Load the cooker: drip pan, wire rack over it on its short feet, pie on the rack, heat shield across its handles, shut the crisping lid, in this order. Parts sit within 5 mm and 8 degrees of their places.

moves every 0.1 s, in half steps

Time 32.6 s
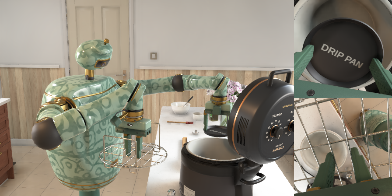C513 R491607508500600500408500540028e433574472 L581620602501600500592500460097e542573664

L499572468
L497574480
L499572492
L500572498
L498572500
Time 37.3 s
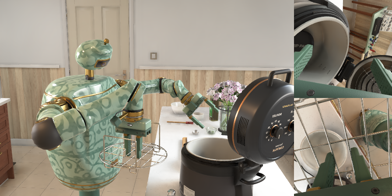C513 R491607508500600500408500540028e433574472 L577610627574560468555420476100e520586713

L498492511
L498498502
L498500500500500500500
hold
hold
L500500500 B500504506
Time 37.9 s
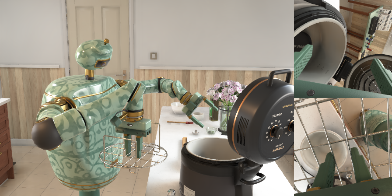C513 R491607508500600500408500540028e433574472 L576610627575558467553418477100e518586715

B499512516
B499521527
B498530537
B497537547
B496542554
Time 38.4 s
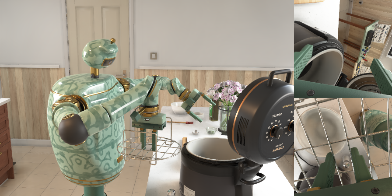C513 R507607528500600500404500529028e452574485 L578610656578558476556419483100e510586736

B495546559
B495547561
B496548561
B496547560
B496543556
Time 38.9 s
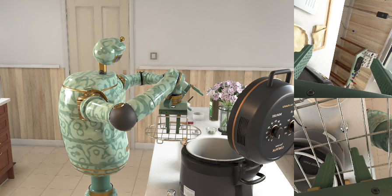C513 R529607571500600500400500507028e486574518 L570610712581558494558419496100e485586775

B496538549
B497532540
B499524530
B499515519
B500506508
